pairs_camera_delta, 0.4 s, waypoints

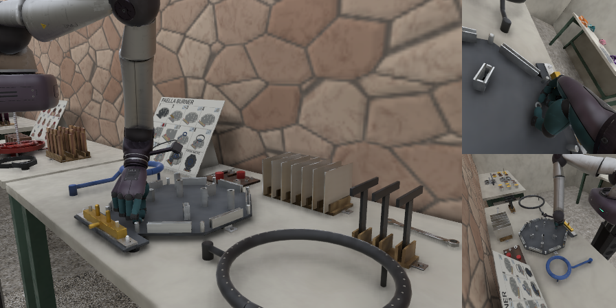R -224 168 909, 3 98 22, -3 22 -98, 3, tips 17 34 107, 18 59 108, 7 44 74, -10 40 66, -21 39 59. Base. Camera 1189, -2 -98 -22

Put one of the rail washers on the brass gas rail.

position x=+0 y=-7 z=+0 rotation rx=+0.3 ry=-0.1 rz=+0.1 grip=-2 thumb thumb_x=+0 thumb_y=+4 thumb_z=-3 index index_x=+1 index_y=-3 index_z=-2 middle middle_x=+0 middle_y=+0 middle_z=-5 ring ring_x=+0 ring_y=+0 ring_z=-5 little little_x=+1 little_y=+0 little_z=-4 | base forward=+0 left=+0 turn_left=+0.0
